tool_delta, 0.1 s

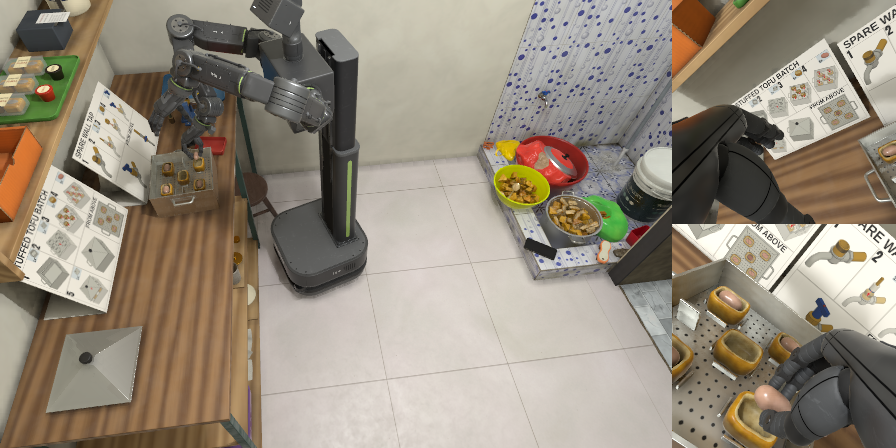R -526 1131 1181, 2 99 -12, -97 0 -22, 16, tips 13 23 104, 20 52 105, 5 51 105, -9 34 51, -18 33 47. L -475 830 992, 0 100 0, 91 0 42, 81, tips 13 10 103, 18 -89 104, 3 -90 105, -11 -90 102, -24 -88 86. Base. Camera 1266, 0 80 60, 100 0 0

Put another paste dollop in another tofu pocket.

R498499507500500499485t500504499i500499500m500498499r500500500l501500500 L500500500500500500500 B500500500
